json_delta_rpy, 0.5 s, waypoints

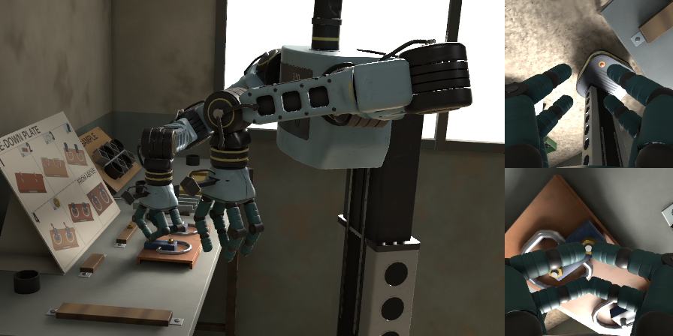R 392 -69 33, 0 0 -100, 46 -89 0, 4, tips 19 -10 109, 19 10 110, -19 6 108, -19 -6 107. L 340 337 170, 0 1 -100, 47 -88 -1, 33, tips 19 25 131, 19 -25 131, -19 -25 131, -19 25 131. Base. Camera 591 1291 546, -28 -93 -24, -96 28 4

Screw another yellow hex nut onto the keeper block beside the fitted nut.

{"right": {"position": {"x": -1.8, "y": 2.3, "z": -0.5}, "rotation": {"roll": 0.3, "pitch": 0.4, "yaw": -9.2}, "grip": 0.00, "thumb": {"thumb_x": 0.0, "thumb_y": 5.6, "thumb_z": -3.3}, "index": {"index_x": 0.0, "index_y": -7.6, "index_z": -4.8}, "middle": {"middle_x": 0.0, "middle_y": -4.1, "middle_z": -2.9}, "ring": {"ring_x": 0.0, "ring_y": 3.5, "ring_z": -2.8}}, "left": {"position": {"x": 0.4, "y": -0.4, "z": 0.1}, "thumb": {"thumb_x": 0.0, "thumb_y": -0.4, "thumb_z": 0.0}, "index": {"index_x": 0.0, "index_y": -0.1, "index_z": -0.1}, "middle": {"middle_x": 0.0, "middle_y": -0.6, "middle_z": -0.1}, "ring": {"ring_x": 0.0, "ring_y": 0.2, "ring_z": -0.5}}, "base": {"forward": 0.1, "left": 0.1, "turn_left": 0.0}}
